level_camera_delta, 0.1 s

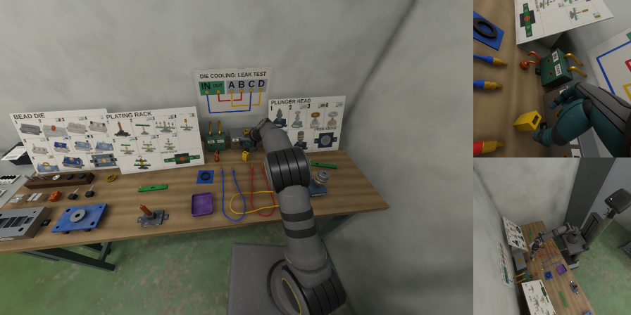R 50 565 584, 11 99 12, -77 1 64, 28, tips 13 11 104, 13 67 105, 5 37 62. Base. Head 3 47. Camera 660, 0 74 68, 100 0 0

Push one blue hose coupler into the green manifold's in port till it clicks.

R498506507501497499499t500500500i500500500m500500500 B500500500
